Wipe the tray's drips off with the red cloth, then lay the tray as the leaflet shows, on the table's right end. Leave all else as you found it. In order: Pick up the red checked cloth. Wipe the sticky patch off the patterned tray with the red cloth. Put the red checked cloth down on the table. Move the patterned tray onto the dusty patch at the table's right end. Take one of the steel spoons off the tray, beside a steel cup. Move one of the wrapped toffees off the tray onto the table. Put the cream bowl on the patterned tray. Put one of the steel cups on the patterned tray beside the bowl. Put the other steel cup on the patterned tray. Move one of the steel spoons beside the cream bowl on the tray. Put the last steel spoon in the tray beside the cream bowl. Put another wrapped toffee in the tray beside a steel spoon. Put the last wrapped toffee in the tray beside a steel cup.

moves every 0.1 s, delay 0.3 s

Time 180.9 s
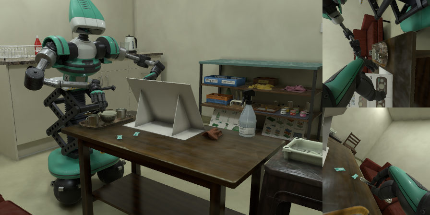C513 R420590645519579442526439425004t515538625i525557626m506557626r490543556l478541551e329552652 L478584724519574436596500529070t515496625i524411626m506411626r490460566l478461559e464543837

R488499555492484493500e498513507
R488504552493485495500t502510497i498494498e496517511
R489511547495487498500e493519513
R489517541498488500500
R490521533501490502500
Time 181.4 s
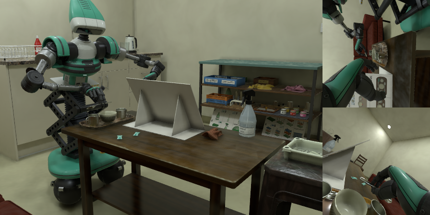C513 R415587673545565440535425445004t515538625i525557626m506557626r490543556l478541551e326556655 L478584724519574436596500529070t515496625i524411626m506411626r490460566l478461559e465543837

R492522524502493504500
R494520516503496505500
R496516510503497504500
R497510506502498503500
R499504502
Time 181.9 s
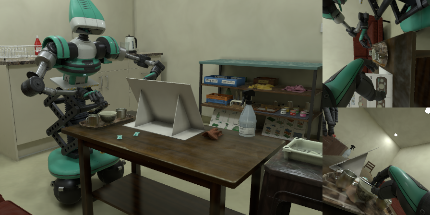C513 R410596691553566447546425453004t516538625i524557626m506556625r490543556l478541551e323563660 L478584724519574436596500529070t515496625i524411626m506411626r490460566l478461559e465543837

R500501500
hold
hold
R499501500
R499504500
R498508500500499499500
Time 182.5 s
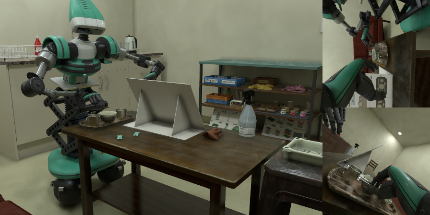C513 R409600693552569450550428452004t516538625i524557626m506556625r490543556l478541551e323565661 L478584724519574436596500529070t515496625i524411626m506411626r490460566l478461559e465543837

R499511499e501500500
R499513498e502500500
R500513497
R501511497499499500500
R501508497
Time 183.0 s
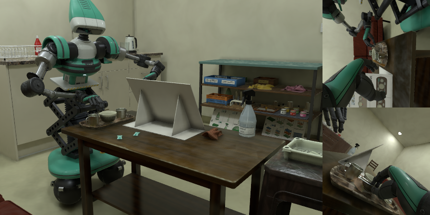C513 R409604693553568450549427452004t516538625i524557626m506556625r490543556l478541551e323565661 L478584724519574436596500529070t515496625i524411626m506411626r490460566l478461559e465543837

R501505498500500500500
R501503498t501508498i499496499m500496498
Rt500503499i500499499m500499499
R500500500t500499500i500501500m500501500
Rt500499500i500501500m500502500
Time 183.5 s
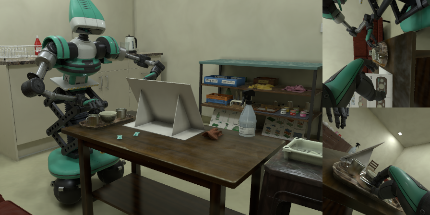C513 R409609691554568450549427453004t516538625i524557626m506556625r490543556l478541551e323565662 L478584724519574436596500529070t515496625i524411626m506411626r490460566l478461559e464543837

Rt500498500i500502500m500502500
Rt500498500i500502500m500503500
Rt500496500i500503500
hold
Rt500495500
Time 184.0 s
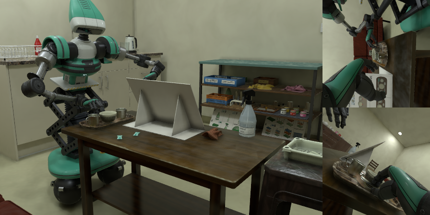C513 R409609691554568450549427453008t515536625i524559626m506558625r490543556l478541551e323565662 L478584724519574436596500529070t515496625i524411626m506411626r490460566l478461559e464543837

hold
Rt501495500
Rt501495501
Rt501494501
hold
Rt500494502
Rt500493502
R499500501
R499498501
R499494502
R499489503t500494501
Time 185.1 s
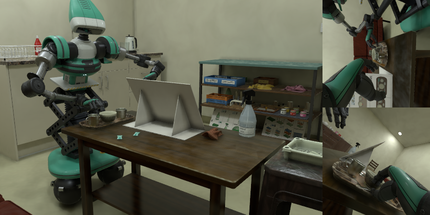C513 R409608691554568450549427453012t516534624i524562626m506560625r490543556l478541551e323565662 L478584724519574436596500529070t515496625i524411626m506411626r490460566l478461559e464543837

R499484503t500497501
R500479501t500502500i500499500r500498502l500499502
R505476495t500505499r500498506l500498505e500490492
R510475489500499501500r500500505l500499504e501486489
R516475481500498502500i500499499r500499503e499481487
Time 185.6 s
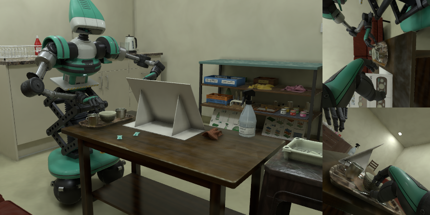C513 R409604692553568450550427453019t515528626i524562626m506560625r490543556l478541551e322565661 L478584724519574436596500529070t515496625i524411626m506411626r490460566l478461559e464543837

R520477473500498503500r500500502l501499503e496478486
R524480465501496504500r500500502e492471485
R524485461501493507500r500500502l501499503e488467485
R521490459501490511500r500500502e483463487
R517495460502488514500r500500502e480463490
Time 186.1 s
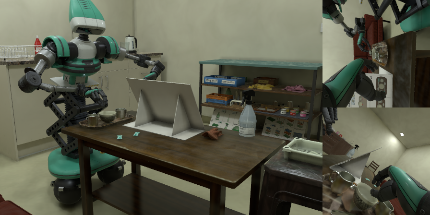C513 R416592683552570452553429454013t516533625i524560625m506560625r490541562l479539557e322557656 L478584724519574436596500529070t515496625i524411626m506411626r490460566l478461559e464543837

R513498461503486516500r500500502l500500501
R509502462503484518500
R507504463503482520500r500499501
R507504463503482520500
R507503464504482519500
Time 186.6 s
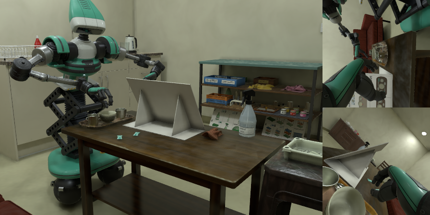C513 R425589664543582463576445466013t516533625i524560625m506560626r490541565l479539559e314540650 L478584724519574436596500529070t515496625i524411626m506411626r490460566l478461559e464543837

R507503467503484517500
R507501472503486514500
R505502478502489512500
R503501485501492508500e513489496
R502501491501495506500
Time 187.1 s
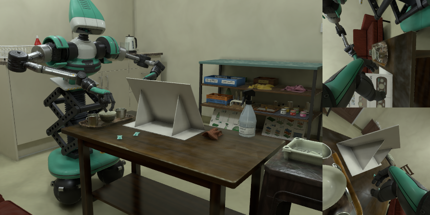C513 R428592647522595477596476490013t516533625i524560625m506560626r490540566l479539559e312529648 L478584724519574436596500529070t515496625i524411626m506411626r490460566l478461559e464543837

R501500495
hold
hold
hold
hold
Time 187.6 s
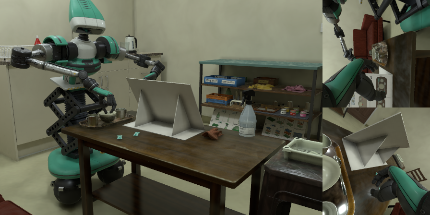C513 R430592641513597481599487500013t516533625i524560625m506560626r490540566l479539559e318524646 L478584724519574436596500529070t515496625i524411626m506411626r490460566l478461559e464542837

Rt499496501i500507502m500497497
Rt499482502i498522503m499486485
Rt499467501i496534501m499482467
Rt500461498i493535497m500489459
Rt500471496i493525495m501498467
Rm501501482
Rm500500493
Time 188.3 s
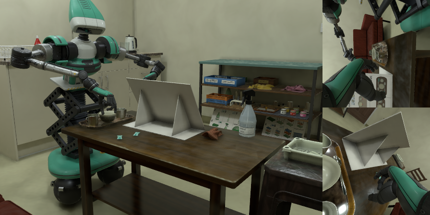C513 R430593641513597481599487500041t514510627i521587628m505543601r490540566l479539559e318524646 L478584724519574436596500529070t515496625i524411626m506411626r490460566l478461559e464543837

Rt500498500i499501500
Rt500507502i499492502m500500499
R501501498t501513502i500485502
R503502495500499501500i500484498
R506504489t500510500i500488493
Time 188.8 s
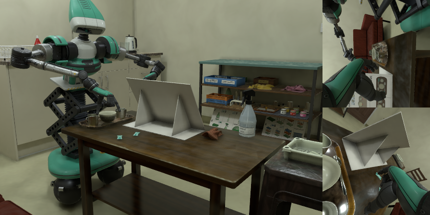C513 R430593641513597481599487500073t515487623i515606623m506544575r490540566l479539559e318524646 L478584724519574436596500529070t515496625i524411626m506411626r490460566l478461559e464543837

R508506485500498501500t500506500i500489486
R510509479500498502500i501489485
R513510475500498503500t500500497i501494491
R515511472500497503500t500504493i501497496
R515513471500497503500t500510486i500498499
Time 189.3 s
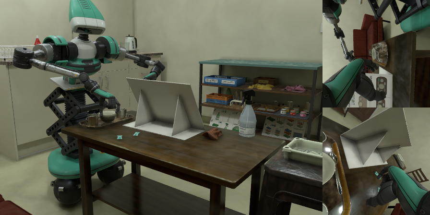C513 R432595636511598481599489502044t515504626i515581615m506544575r490540566l479539559e321524646 L478584724519574436596500529070t515496625i524411626m506411626r490460566l478461559e464543837

R515513470500497503500t500511484
R515513469500498503500t500509490i500498499
R515512470500498503500t500505503i501492498m500500498r500500498l500501499
R514511472499497503500t500500499i500501500m500500499r499500500l500501500
R512509476499497503500t500501498i500499500
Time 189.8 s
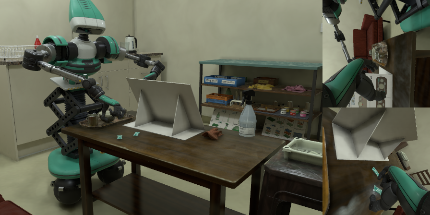C513 R440601622506598483600495507030t516515610i516575608m506544575r490540566l479539559e334527645 L478584724519574436596500529070t515496625i524411626m506411626r490460566l478461559e464542837

R510508480t501507494i501496499m500500498r500501499l500500499
R507506486499499501500t501499497i500502500m500500501r500500501l500499500
R504504491t501500498i500501500
R502501495t500497499i499505501r500500501
R501500498500500500500
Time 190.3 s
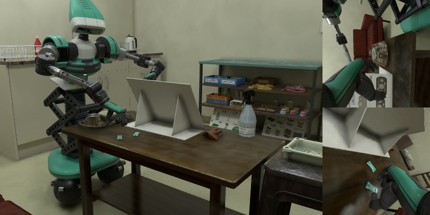C513 R446606610503599483599499511021t516521608i517570607m506544572r490540565l478540559e348533648 L478584724519574436596500529070t515496625i524411626m506411626r490460566l478461559e464542837

hold
hold
R500502500
R500506499
R500512499e506503502
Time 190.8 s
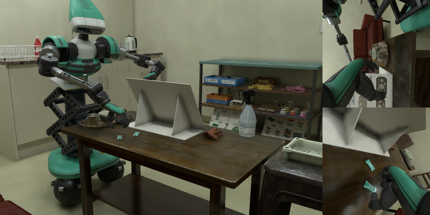C513 R447607608502599483599500512026t516518606i516575607m506544574r490540566l478539559e352535649 L478584724519574436596500529070t515496625i524411626m506411626r490460566l478461559e464542837

R500516498
R501518498499500500500
R501519498
R501516498
R500512499
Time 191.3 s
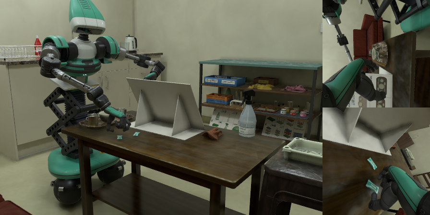C513 R448613607502599483599500512026t516518606i516575607m506544574r490540566l478539559e354537650 L478584724519574436596500529070t515496625i524411626m506411626r490460566l478461559e464543837

R500507499
R500504499
hold
R499502500500500501500
Ri500501501
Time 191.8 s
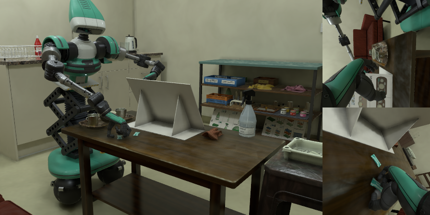C513 R448619607503598483599500512026t516518606i516575607m506544574r490540566l478539559e357541652 L478584724519574436596500529070t515496625i524411626m506411626r490460566l478461559e464543837

Rt500504500i500496501
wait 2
Rt501502500i501496500
Ri501496501
Rt500501500i500496501
Rt500503500i500496501
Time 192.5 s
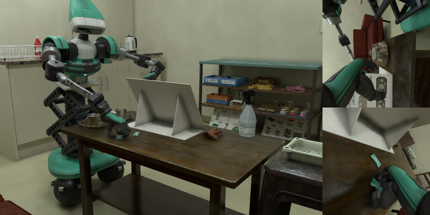C513 R448619607502598483599500512021t516522606i517572607m506544574r490540566l478539559e358542653 L478584724519574436596500529070t515496625i524411626m506411626r490460566l478461559e464543837

Rt500504500i500496501
Ri500496501
Rt501503500i501496501
Rt501503500i501496501
Rt500503500i500496500
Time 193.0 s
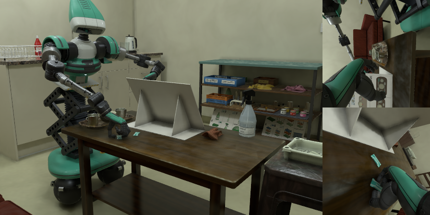C513 R448619607502598483599500512015t517525606i517566607m506544574r490540566l478539559e358542653 L478584724519574436596500529070t515496625i524411626m506411626r490460566l478461559e464543837

Rt500499500i500499500
Rt500502499i500498499m500500498r500500498l501501499
Rt500503498i500497498m500500497r500500497l501501497
Rm500500497
Rt500503499i500496499m500500497r500500497l501500497
Rm500500497r500500497
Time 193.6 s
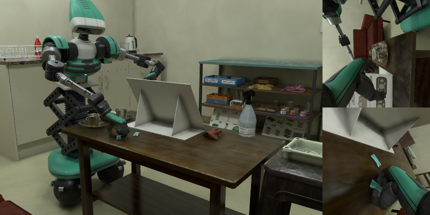C513 R448619607502598483599500512011t517528606i518562607m506544574r490540566l478539559e358542653 L478584724519574436596500529070t515496625i524411626m506411626r490460566l478461559e464543837

Rm500500497l500500498
Rm500500497r500501497l500501498
hold
R500501500m500501498
R500500500
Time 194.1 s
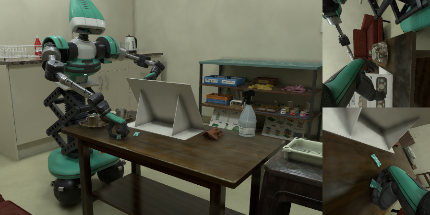C513 R448619607502598483599500512008t517530606i518563607m506544569r490540561l479540555e358542652 L478584724519574436596500529070t515496625i524411626m506411626r490460566l478461559e464543837

R499497501
R498492501
R495487504
R491482509t500500499r500501499
R483479515t500499500i500498500r500501500
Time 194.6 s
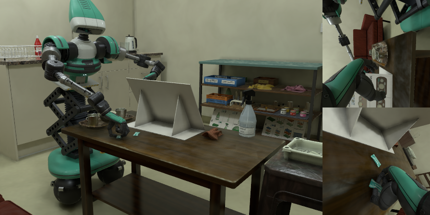C513 R448618607502598483599500512008t517531606i518562607m506545566r490541559l479541553e357541652 L478584724519574436596500529070t515496625i524411626m506411626r490460566l478461559e464543837

R476477521m500499501e459475487
R469477528t500501499i500498499e453474489
R464477534t500502499i500497499e448476494
R463479538502500500500m500500499r499500499e450480498
R466480540t500503499i501496498
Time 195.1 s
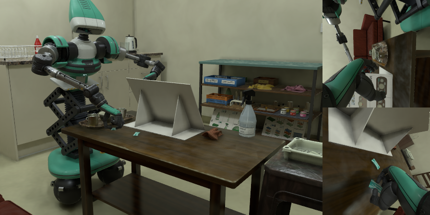C513 R440609613502598481599500512008t517529606i518561608m506544566r490542559l479541553e344533647 L478584724519574436596500529070t515496625i524411626m506411626r490460566l478461559e464543837

R472484544i501495498
R481486547501501501500
R489490552500502501500
R498494555500502501500
R504496557500502501500
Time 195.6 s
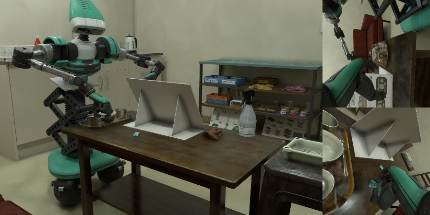C513 R423599633502598482599500511007t518530607i518561608m506544566r490542558l479541553e320524646 L478584724519574436596500529070t515496625i524411626m506411626r490460566l478461559e465543837

R508497558500503501500
R509498559500503501500e523503496
R510498559500503501500e531504496
R509498559500503501500e535506497
R509498559500503501500e540509498
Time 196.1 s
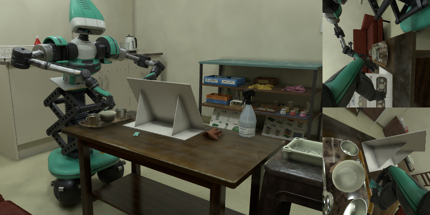C513 R423596661500598481600501506007t518530607i518561608m506544566r490542558l479541553e318524646 L478584724519574436596500529070t515496625i524411626m506411626r490460566l478461559e465543837

R509497558499503500500e546510501
R509499558499504500500e551512505
R508500553498506501500e553513509
R506503546498508501500e552515514
R503508536497512501500e548517517
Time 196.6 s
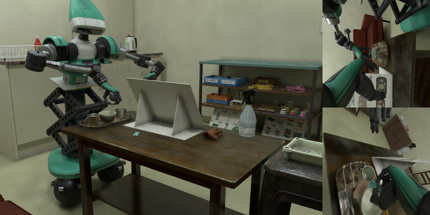C513 R427595691499598480600501501007t518530607i518561608m506544566r490542558l479541553e337528645 L478584724519574436596500529070t515496625i524411626m506411626r490460566l478461559e465543837

R500512527495516502500
R498514517494520502500
R496517509494522502500
R495518504494522502500
R495516501495519502500
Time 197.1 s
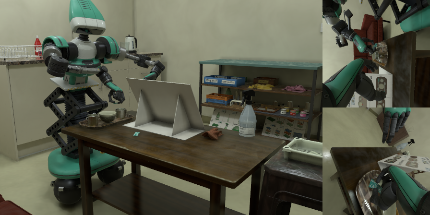C513 R429599710492597476598503480007t518530607i518561608m506544566r490542558l479541553e362536652 L478584724519574436596500529070t515496625i524411626m506411626r490460566l478461559e465543837

R496512500496515502500i501496498l500500499e513511514
R498508500497510501500t500502499
R499504500498506501500t500501499i500497499m500500501l500500501
Rr500500501
Rm500500502r500500502
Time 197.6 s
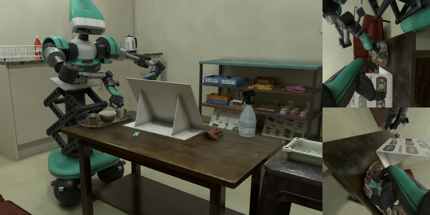C513 R427606711481594473586502448007t518531607i518562608m506544566r490542558l478541553e373546662 L478584724519574436596500529070t515496625i524411626m506411626r490460566l478461559e465543837

hold
hold
R499501499498500500500
R498502497497501501500
R497505496496501502500
R498507495496501502500
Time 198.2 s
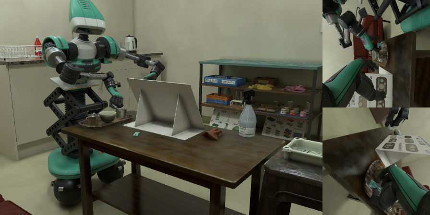C513 R426607711479594472584502445008t517530607i518562608m506544568r490542560l478541554e375547664 L478584724519574436596500529070t515496625i524411626m506411626r490460566l478461559e465543837

R499509495496501502500
R500511496497501502500
R501511498
R502509499499500500500
R501505500
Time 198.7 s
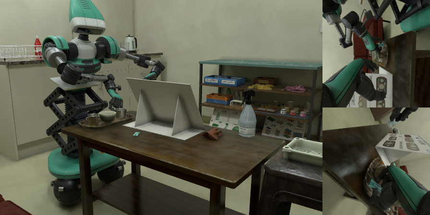C513 R426610709476591466583501444008t517530607i518562608m506544568r490542560l478541554e376548665 L478584724519574436596500529070t515496625i524411626m506411626r490460566l478461559e465543837

R501504500t501500500
Rt501500500i500499499
Rt501499500i500500499
R500502500t501499500i500501500
Rt501498500i500502500
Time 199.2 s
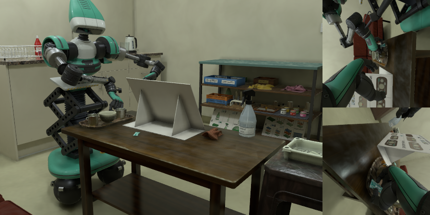C513 R426613709476591465582501443008t516530606i518562608m506544568r490542560l478541554e376549666 L478584724519574436596500529070t515496625i524411626m506411626r490460566l478461559e464543837

Rt500497500
Rt500495501i499506500m500500501r500500501l500500501
Rt500496500i499505500m500500504r500500502l501499502
Rt500499500m500500505l501499504
Rr500500502l501499503
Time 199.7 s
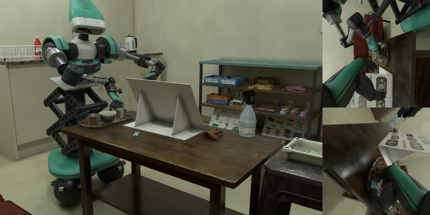C513 R426614709475591465582501443012t517527606i518565608m506544568r490542560l478541554e376549666 L478584724519574436596500529070t515496625i524411626m506411626r490460566l478461559e465543837

Rm500500503r500500502
Ri500499500r500500502l500500502
Rr500500502
hold
Rr500499501
Rr500499501
R499498500
R499496501
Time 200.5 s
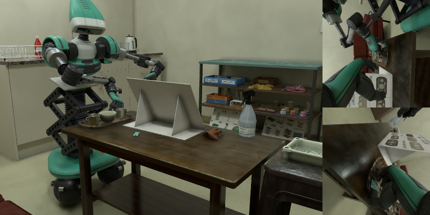C513 R426614709475591465582501443016t517526606i517568608m506544574r490541565l478539560e376549666 L478584724519574436596500529070t515496625i524411626m506411626r490460566l478461559e465543837

R499492503
R499488504
R498483504e503492498
R498479502501499500500t500497500i500502500
R498476494502496499500t499493500i499507499
R499475484504494499500
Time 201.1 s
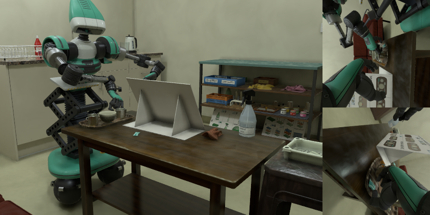C513 R426610710475591465582501443016t517526606i517568608m506544574r490540566l478539560e376549666 L478584724519574436596500529070t515496625i524411626m506411626r490460566l478461559e465543837

R500478470505492498500
R502482459505491498500t500498500
R503487448505491497500e449474468
R505491441505492497500e444475473
R507496437505493498500
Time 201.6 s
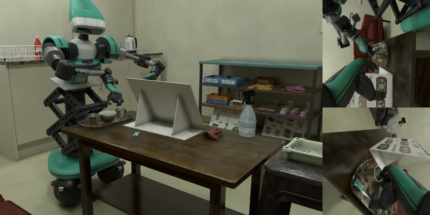C513 R426599702481593468588502452026t516519606i516575607m506544574r490540566l478539560e370541658 L478584724519574436596500529070t515496625i524411626m506411626r490460566l478461559e464543837

R508499437504495498500
R509501436502496498500
R510502436501497499500
R510503436502497499500e479491497
R511503437502497498500
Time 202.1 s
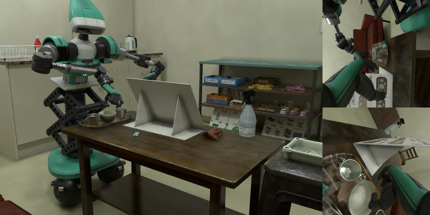C513 R429596672487596473593502463026t516518607i516575607m506544574r490540566l478539560e345531646 L478584724519574436596500529070t515496625i524411626m506411626r490460566l478461559e464543837

R516504441502497498500
R522507446502496498500
R531510453502495498500
R538512459503495498500e534504504
R544513466503494498500e544506508
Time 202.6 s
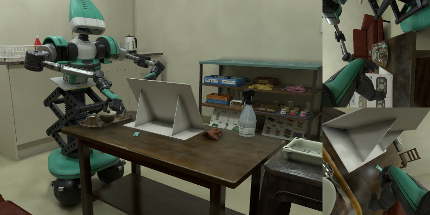C513 R437598640490597476595502469026t516518607i516575607m506544574r490540566l478539560e336528645 L478584724519574436596500529070t515496625i524411626m506411626r490460566l478461559e465543837

R547513471503494497500e548510513
R543513478502494498500
R536511483502495498500
R526508489
R517506494501498499500
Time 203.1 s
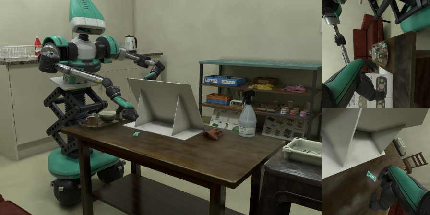C513 R457604622495598481598501479027t516518607i516575607m506544574r490540566l478539560e353531648 L478584724519574436596500529070t515496625i524411626m506411626r490460566l478461559e464542837

R510503498
hold
hold
hold
R499503500
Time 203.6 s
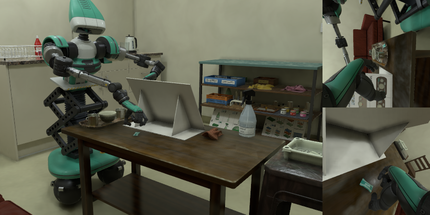C513 R467607617497599483599500483027t516518607i516575607m506544574r490540566l478539560e368536656 L478584724519574436596500529070t515496625i524411626m506411626r490460566l478461559e464542837

R499507500
R500512499
R500515498499499499500
R499518497
R499519497
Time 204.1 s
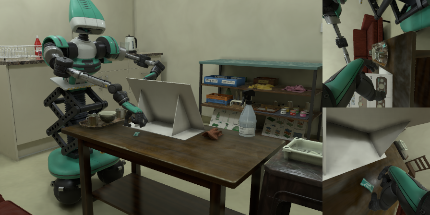C513 R467609617497599483599500483027t516518607i516575607m506544574r490540566l478539560e368537656 L478584724519574436596500529070t515496625i524411626m506411626r490460566l478461559e464542837

R500516498
R500512499
R500507499
R500504500
R500502500
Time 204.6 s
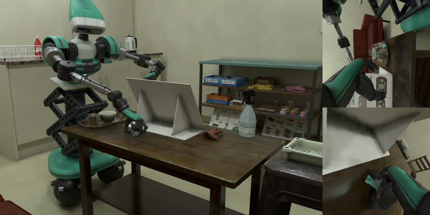C513 R467618616498598483599499484027t516518607i516575607m506544574r490540566l478539560e371542660 L478584724519574436596500529070t515496625i524411626m506411626r490460566l478461559e464543837

Ri500501501
hold
Rt500503500i500498501
Rt501505500i501496501
R499502500
Ri501496501
